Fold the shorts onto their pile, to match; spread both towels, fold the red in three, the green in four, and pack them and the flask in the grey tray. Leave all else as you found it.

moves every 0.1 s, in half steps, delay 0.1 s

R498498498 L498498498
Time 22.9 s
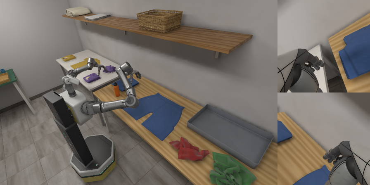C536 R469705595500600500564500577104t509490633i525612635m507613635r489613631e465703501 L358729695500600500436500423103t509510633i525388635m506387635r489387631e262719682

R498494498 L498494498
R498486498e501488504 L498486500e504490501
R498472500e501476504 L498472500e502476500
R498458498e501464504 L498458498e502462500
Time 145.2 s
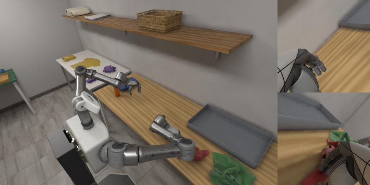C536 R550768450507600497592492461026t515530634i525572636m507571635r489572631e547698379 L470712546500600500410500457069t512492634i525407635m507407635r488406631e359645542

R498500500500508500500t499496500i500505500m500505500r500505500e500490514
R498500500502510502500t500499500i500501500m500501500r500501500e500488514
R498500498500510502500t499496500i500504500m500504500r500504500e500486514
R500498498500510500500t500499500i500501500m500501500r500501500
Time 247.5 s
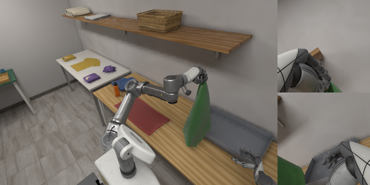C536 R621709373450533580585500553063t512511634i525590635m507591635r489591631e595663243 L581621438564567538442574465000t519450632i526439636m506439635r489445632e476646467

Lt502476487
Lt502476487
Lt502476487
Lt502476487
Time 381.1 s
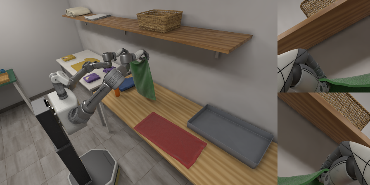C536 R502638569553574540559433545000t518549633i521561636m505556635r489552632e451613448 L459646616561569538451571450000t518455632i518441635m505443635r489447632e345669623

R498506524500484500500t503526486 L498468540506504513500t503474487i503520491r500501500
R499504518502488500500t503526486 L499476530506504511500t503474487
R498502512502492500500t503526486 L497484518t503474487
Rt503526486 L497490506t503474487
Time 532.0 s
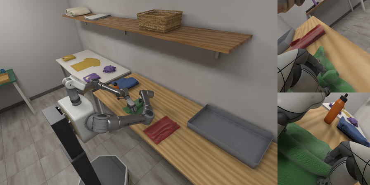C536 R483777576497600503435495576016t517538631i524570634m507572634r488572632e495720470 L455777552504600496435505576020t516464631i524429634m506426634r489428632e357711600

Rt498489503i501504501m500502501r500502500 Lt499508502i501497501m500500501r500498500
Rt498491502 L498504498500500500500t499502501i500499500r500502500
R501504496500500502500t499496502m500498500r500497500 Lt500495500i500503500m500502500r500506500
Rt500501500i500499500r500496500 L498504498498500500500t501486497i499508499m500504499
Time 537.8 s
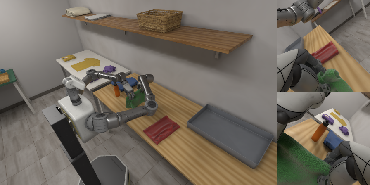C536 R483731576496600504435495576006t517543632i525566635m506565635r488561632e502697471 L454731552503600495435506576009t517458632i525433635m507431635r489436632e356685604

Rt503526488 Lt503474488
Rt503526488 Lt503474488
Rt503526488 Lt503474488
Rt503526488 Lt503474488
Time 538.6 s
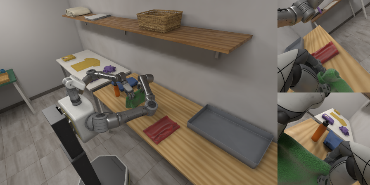C536 R483731576496600504435495576006t517543632i525566635m506565635r488561632e502697471 L454731552503600495435506576009t517458632i525433635m507431635r489436632e356685604

Rt503526488 Lt503474488
Rt503526488 Lt503474488
Rt503526488 Lt503474488
Rt503526488 Lt503474488
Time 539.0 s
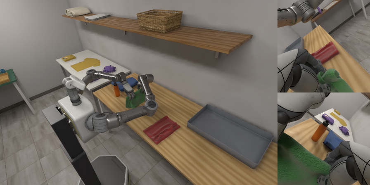C536 R483731576497600504435495576006t517543632i525566635m506565635r488561632e502697471 L454731552503600495435506576009t517458632i525433635m507431635r489436632e356685604

Rt503526488 Lt503474488
R498502498t503526488 L499502496t503474488
R500512498t503526488 L499512496502500500500t503474488
R501526496502500500500t503526488 L501526496t503474488
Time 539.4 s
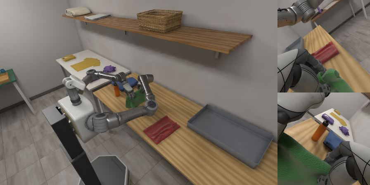C536 R483731576497600504435495576006t517543632i525566635m506565635r488561632e502697471 L454731552503600495435506576009t517458632i525433635m507431635r489436632e356685604

R503538494504500503500t503526488 L503538494504500503500t503474488
R505544493506500503500t503526488e500528490 L504546490505500505500t503474488e519516495
R508544489505500505500t503526488 L506544489505500505500t503474488e523514494
R508538485505500505500t503526488 L508538485506500503500t503474488
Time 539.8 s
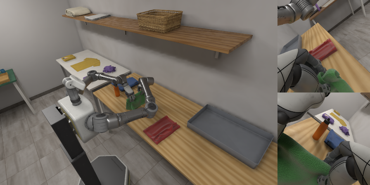C536 R484738575495600506435492575006t518543632i525566635m506565635r488561632e502702469 L455738551501600498435503576009t517458632i525433635m507431635r489436632e358688604

R511532482507500505500t503526488 L511532482509500506500t503474488
R516526478511502508500t503526488 L514530478513500510500t503474488
R523524473511502510500t503526488 L521526471515500510500t503474488
R528524466511500510500t503526488 L526522464515500510500t503474488
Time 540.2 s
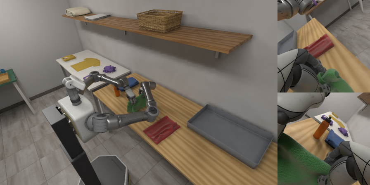C536 R486746573491599511436486575006t518544632i525566636m506566635r488561632e503708463 L457746548497600503435495576009t517458632i525434635m507432635r489436632e364690602

R533520461511500510500t503526488 L531520460515500510500t503474488r500502499
R531514460511500508500t503526488 L533514459513500510500t503474488
R526508466509500508500t503526488r500498499 L526510464511500508500t503474488
R518504475505500505500t503526488 L518504475507500505500t503474488
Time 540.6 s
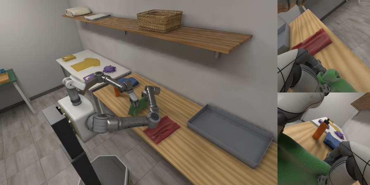C536 R492750566485597518437476574006t518544632i525567636m506566635r488561632e505714454 L463750541489599512436484575009t517459633i525434635m507432635r489436632e378690597

R508500487t503526488 L506502487t503474488
Rt503526488 Lt503473488
Rt503526488 Lt503473488
Rt503526488 Lt503473488
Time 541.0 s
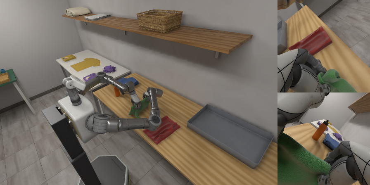C536 R495751563482596521438473573006t518544632i525567636m506566636r488561632e505716450 L466751538486598515436480574009t517459633i525434635m507432635r489437632e383690595

Rt503526488 Lt503473488i498518494
Rt503526488 Lt503473488
Rt503526488 Lt503473488r500502500
Rt503526488 Lt503472487m499511496r500503500
R498498500502500500500t503526487i498480492m500489495 L498498498502500500500t503472487
R503504494504500503500t503526487 L503504492504500503500t503472487
R508512487505500505500t503526487 L508510487507500505500t503472487r500502499
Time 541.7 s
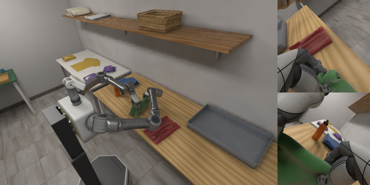C536 R495751563482596521437472573006t518544632i525567636m507566636r488561632e505716450 L466751538486598516436479574009t517459633i525435635m506433635r489438632e383690595

R515520480509500508500t503525488 L513518480511500508500t503472487i497518493
R520526475511500508500t503525488 L518524475515500510500t503472487
R521528471511500510500t503525488 L521530471514500512500t503471487
R521528471513500510500t503525488 L523528469514500512500t503471487
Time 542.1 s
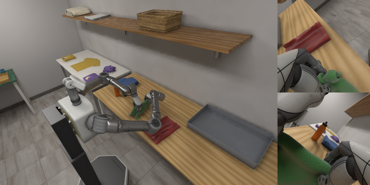C536 R498755559478594527439465571006t518544632i526567636m507566636r488561632e505720446 L469755535480595523438469572009t517460633i524435635m506433635r489438632e390690590

R521528473513500510500t503525488e493526483 L521530471516500513500t503471487
R521528473511500510500t503525488 L521528471516500513500t503471487
R521528473511500510500t503525488 L521528471515500510500t503471487
R521530473513500510500t503525488 L519528473515500510500t503471486e553500448
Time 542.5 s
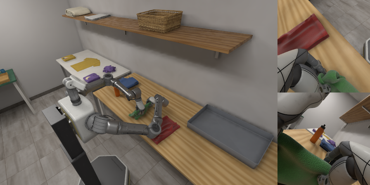C536 R503761554471589534442455568006t518545632i526567636m507566636r488561632e503726440 L474761529471590532441457568009t517460633i524436635m506434635r489438632e402690581

R518528475513498510500t503525488 L519530473515500510500t503470486
R518526475511498510500t503525488 L521528473515500510500t503470486
R521528473511500510500t502525488 L521528471513500510500t503470486
R520528475511500510500t502525488 L519528473513500510500t503470486
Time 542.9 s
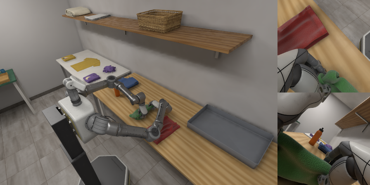C536 R507767548464584541445445563006t518545632i526567636m507566636r488561632e501732437 L478768524464584541445446564009t517460633i524436635m506434635r489438632e412691570

R516524478509500508500t502525488 L516524476511500508500t503470486
R508514485507500505500t502525488 L511516484507502505500t503470486
R503506492t502525488 L503508492t503470486
Rt502525488 L498502498502500500500t503470486
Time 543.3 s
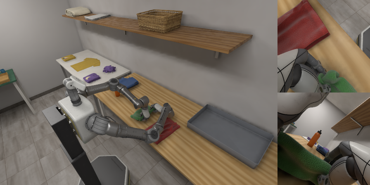C536 R510772544460579547449439560006t518545632i526567636m507566636r488561632e499736436 L482772520460579546449439561009t517460633i524436635m506434635r489438632e419693560

Rt502525488 Lt503470486
Rt502525488 L496498499t503470486
R498498500t502525488 Lt503470486
R496496499t502525488 L496496499t503470486
R493484505497500495500t502525488e505484507 L493484505495500495500t503470486
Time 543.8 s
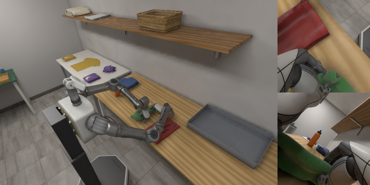C536 R510772545460579546449439560006t518545632i526567636m507566636r488561632e499736436 L481772520460579546449439560009t517460633i524436635m506434635r489438632e420693559

R490470511491500492500t502525488e513472506 L488470510489500490500t503470486
R483450518486500488500t502525488 L483454518484500485500t503470486
R480442521482500485500t502525488 L480444521481500483500t503470486
R482434523481500483500t502525488 L482434523477500480500t503470486
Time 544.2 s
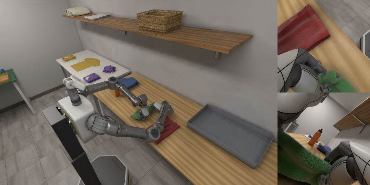C536 R509767546464583542446445563006t518545632i526567636m507566636r488561632e501732436 L480767522465584541445446564009t517460633i524436635m506434635r489438632e415691567

R482436521479500482500t503525488 L480436523477500480500t503471487
R484438522482502483500t503525488 L482440523481502483500t503471487
R489440518488504484500t503526488 L484444524484504483500t503471487
R495444519492506485500t503526488 L490446525488506484500t503471487r500502499
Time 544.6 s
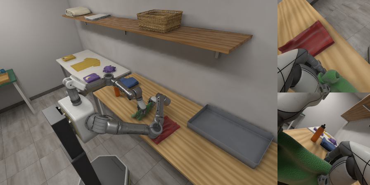C536 R506755550475592530440461570006t518544632i526566636m507566636r488561632e506721438 L477755526478593528440464571008t517459633i524435635m506433635r489438632e403688580

R498444522494506485500t503526488e513454520 L494446527490506484500t503471487i498519493
R502444527494508485500t503526488 L499446530490506484500t503472487
R505446529494508485500t503526488 L501446535492508487500t503472487m501511495e470482523
R509448532494506485500t503526488i496481493 L504448537492508487500t503472487e472484520
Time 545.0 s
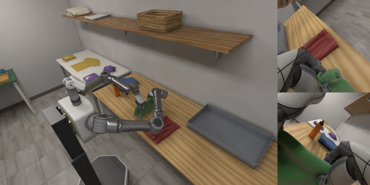C536 R507744555486596525440471575006t518544633i526566635m507566636r488561632e509712441 L477744531490597521439477576008t517458633i524434636m506433636r489438632e395686588

R513448532494506485500t503526488 L510448540492508485500t503472487e471490520
R517446535496508485500t503527487 L513450543491506482500t503472487r500503499e473494518
R520452538496508485500t503527487 L515454543492506485500t503472487
R526452541494508485500t503527487 L519452546492508485500t503472487
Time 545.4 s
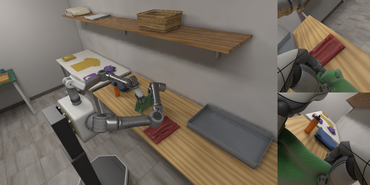C536 R510734561497598522442481579006t517543633i526566636m507566635r488561632e510703448 L480734539501599516442488580008t517458633i524434636m507433636r489438632e388683592

R530452541494508485500t503527487 L523452546492508485500t503472487
R534454540494508485500t503527487 L524456551492508485500t503472487
R534456540496508485500t503527487 L527458549492508485500t503472487
R529466533496506487500t503527487m499489496 L524466540494506487500t503472487
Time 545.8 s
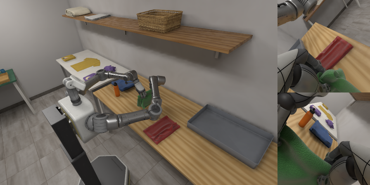C536 R517725570508598518444490582006t517543633i526565635m507565635r488561632e508694459 L486725549513599510445498584008t517458633i524434636m507433636r489438632e385682594

R522474524498504489500t503527487i497481493 L518476529496504489500t503472487
R515486510t503528487r500498500 L508486513497502493500t503472487
R504494503t503528487 L502494502t503472487r500503499
R498498498500502498500t503528486m499489495 Lt503472487
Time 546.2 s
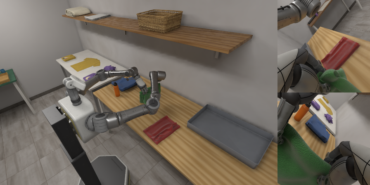C536 R523720575515598515446495584006t517543633i526565635m507565636r488560632e506688466 L490720556520598506448506585008t517458633i524434636m507433636r489437632e385683594

Rt503529486r500498499 Lt503472487
Rt503529486 Lt503472487
Rt503529486 Lt503472487
Rt503529486 Lt503472487
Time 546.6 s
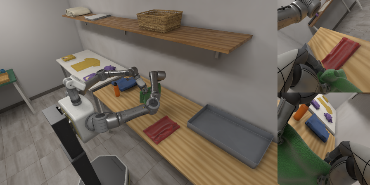C536 R523719575515598515447495585006t517543633i526565636m506565635r488560632e506688466 L490720556520598506448506585008t517458633i524434636m507432636r489437632e385683594

Rt503529486 Lt503472487
Rt503529486 Lt503472487
Rt503529486 Lt503472487
Rt503529486 Lt503472487
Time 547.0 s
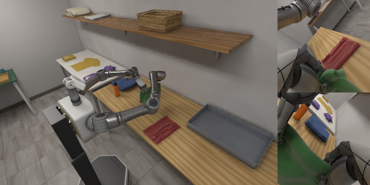C536 R523719575515598515447495585006t517543633i526565636m506565635r488560632e506688466 L490720556520598506448506585008t517458633i524434636m507432636r489437632e385683594

Rt503529486 Lt503472487
Rt503529486 Lt503472487
Rt503529486 Lt503472487
Rt503529486 Lt503472487
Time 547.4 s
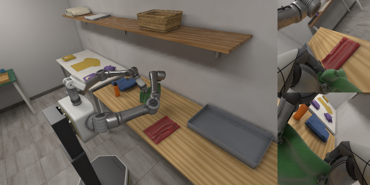C536 R523719575515598515447495585006t517543633i526565636m506565635r488560632e506688466 L490720556520598506448506585008t517458633i524434636m507432636r489437632e385683594

Rt503529486 Lt503472487
Rt503529486 Lt503472487
Rt503529486 Lt503472487
Rt503529486 Lt503472487
Rt503529486 Lt503472487
Rt503529486 Lt503472487
Rt503529486 Lt503472487
Rt503529486 Lt503472487
Rt503529486 Lt503472487
Rt503529486 Lt503472487
Rt503529486 Lt503472487 B500497500
Rt503529486 Lt503472487 B501491501
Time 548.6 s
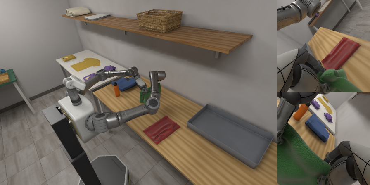C536 R523719575515598515447495585006t517543633i526565636m506565635r488560632e506688466 L490720556520598506448506585008t517458633i524434636m507432636r489437632e385683594

Rt503529486 Lt503472487 B502484502
Rt503529486 Lt503472487 B503478502
Rt503529486 Lt503472487 B504473502
Rt503529486 Lt503472487 B505467503
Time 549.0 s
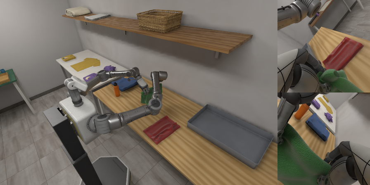C536 R527719572516598515447496584006t517543633i526565636m506565635r488560632e510688463 L495720552521598506448506585008t517458633i524434636m507432636r489437632e389683590

Rt503529486 Lt503472487 B505462504
Rt503529486 Lt503472487 B505456505
Rt503529486 Lt503472487 B506451505
Rt503529486 Lt503472487 B507446505
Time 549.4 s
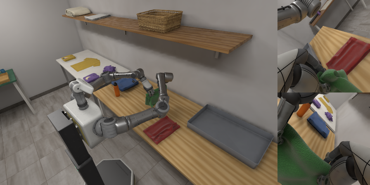C536 R539719563515598515446496584006t517543633i526565636m506565635r488560632e522688455 L507720543520598506447506585008t517458633i525434636m507432636r489437632e399683581

Rt503529486 Lt503472487m499512495 B508443505
Rt503529486 Lt503472487 B509439506
Rt503529486 Lt503472487 B509434507
Rt503529486 Lt503472487 B509431507
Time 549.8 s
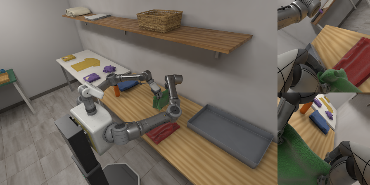C536 R556719551515598516444495583006t517543633i526565636m506565635r488560632e540688443 L525720531520598506446506584008t517458633i524434636m506432636r489437632e416683567

Rt503529486 Lt503472487 B509429507
Rt503529486 Lt503472487 B510427507
Rt503529486 Lt503472487 B511424507
Rt503529486 Lt503472487 B511423507
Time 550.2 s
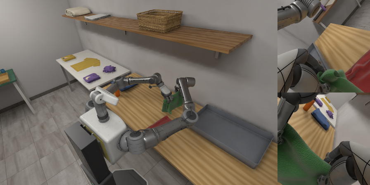C536 R577719536515598516443495582006t517543633i526565636m506565635r488560632e563688428 L546719515520598507444506583008t517458633i524434636m506432636r489437632e436683550

Rt503529486 Lt503472487 B510422508
Rt503529486 Lt503472487 B510422508
Rt503529486 Lt503472487 B511422508
Rt503529486i496481492 Lt503472487 B511424507
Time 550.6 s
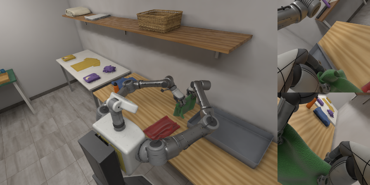C536 R601719521514598516441495580006t517543633i526565636m506565635r488560632e589688412 L570720499520598507442506581008t517458633i525434636m506433636r489437632e459683531

Rt503529486 Lt503472487 B510425507
Rt503529486 Lt503472487 B510427507
Rt503529486 Lt503472487 B510428507
Rt503529486 Lt503472487 B509431507
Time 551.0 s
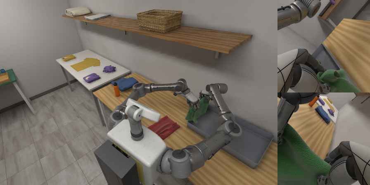C536 R624719507514598517439495579006t517543633i525565636m506565635r488559632e614688398 L594720484520598508441506580008t517458633i525434636m506433636r489437632e482683514

Rt503529486 Lt503472487 B508434506
Rt503529486 Lt503472487 B508437506
Rt503529486 Lt503472487 B508442506
Rt503529486 Lt503472487 B508446506
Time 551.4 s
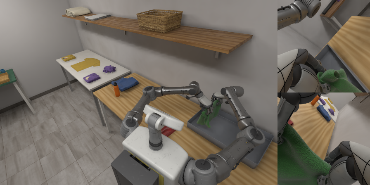C536 R644719494514598517438495578006t517543633i525565636m506565635r488559632e637688385 L614720471520598508439506579008t517458633i525434636m506433636r489437632e503683499

Rt503529486 Lt503472487 B507451505
Rt503529486 Lt503472487 B506455504
Rt503529486 Lt503472487 B505461503
Rt503529486 Lt503472487 B504466503
